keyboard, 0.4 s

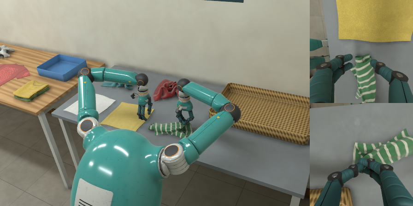R 65 1062 1351, -1 100 0, -85 -1 52, 0, tips 0 -3 142, 12 2 143, -12 7 145. L -153 1063 1441, 0 100 -2, 50 2 87, 41, tips 0 30 145, 12 -29 146, -12 -29 146. Base. Camera 1153, -5 56 82, 100 10 0

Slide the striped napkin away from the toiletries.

R> d12 r5 w19 q1 L> x1
